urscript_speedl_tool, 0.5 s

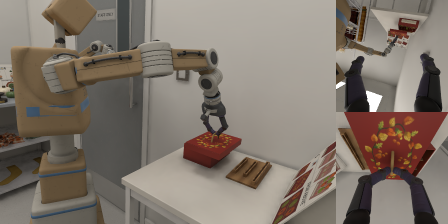R 207 291 837, 24 91 32, -79 -1 61, 2, tips 0 -10 145, 0 9 146. L -252 84 1296, 57 35 -74, 70 26 66, 126, tips 0 75 146, 0 -74 147. Base. Camera 450, 1 25 97, 100 -5 0

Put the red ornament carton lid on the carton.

speedl(in_tool([-0.105, 0.012, 0.046, 0.01, 0.01, 0.01]), a=5) # right
rq_move(255) # right
set_thumb([0.000, 0.000, 0.000]) # right
set_index([0.000, 0.000, 0.000]) # right
speedl(in_tool([0.000, 0.002, -0.002, 0.00, 0.00, 0.00]), a=5) # left
rq_move(0) # left
set_thumb([0.000, 0.000, 0.000]) # left
set_index([0.000, 0.000, 0.000]) # left
set_base([0.000, 0.000, 0.000])
